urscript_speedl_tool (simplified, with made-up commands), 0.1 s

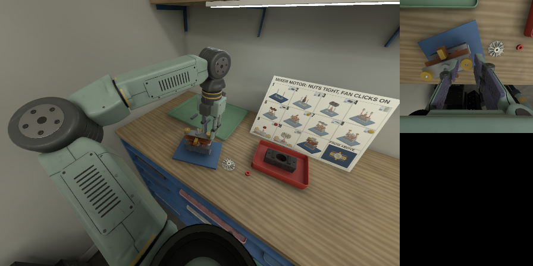R 38 346 396, 0 100 0, 81 0 -58, 31. Base. Head 3 42. Camera 1349, 0 67 74, 100 0 0

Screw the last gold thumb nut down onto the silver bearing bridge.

speedl(in_tool([0.000, 0.000, 0.000, 0.00, 0.00, -2.24]), a=5)
rq_move(188)
set_base([0.000, 0.000, 0.00])
set_head([0.00, 0.00])
